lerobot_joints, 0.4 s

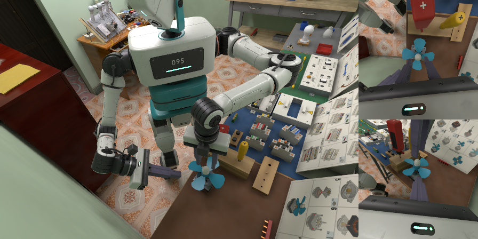R joints 22 25 -7 107 -100 91 -48, 462 -101 126, 14 82 -56, 99 -17 -1, 0. L joints 97 12 -89 83 -84 94 -142, 468 8 171, 0 1 -100, 56 83 1, 42. Torso joints 370. Base. Camera 757 -95 759, -66 7 -75, 22 97 -10
{"right_j1.pos": 22.2, "right_j2.pos": 25.4, "right_j3.pos": -6.9, "right_j4.pos": 106.8, "right_j5.pos": -99.7, "right_j6.pos": 90.8, "right_j7.pos": -48.2, "right_grip.pos": 0, "left_j1.pos": 96.9, "left_j2.pos": 11.7, "left_j3.pos": -88.8, "left_j4.pos": 83.1, "left_j5.pos": -83.6, "left_j6.pos": 93.9, "left_j7.pos": -142.1, "left_grip.pos": 33, "t1.pos": 369.9, "forward.pos": 0.0, "left.pos": 0.0, "turn_left.pos": 0.0}

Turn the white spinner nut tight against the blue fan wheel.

{"right_j1.pos": 22.5, "right_j2.pos": 24.9, "right_j3.pos": -7.8, "right_j4.pos": 105.6, "right_j5.pos": -99.8, "right_j6.pos": 90.6, "right_j7.pos": -49.8, "right_grip.pos": 0, "left_j1.pos": 95.8, "left_j2.pos": 11.8, "left_j3.pos": -89.2, "left_j4.pos": 83.5, "left_j5.pos": -84.4, "left_j6.pos": 92.6, "left_j7.pos": -141.8, "left_grip.pos": 30, "t1.pos": 369.8, "forward.pos": -0.1, "left.pos": 0.0, "turn_left.pos": 0.0}
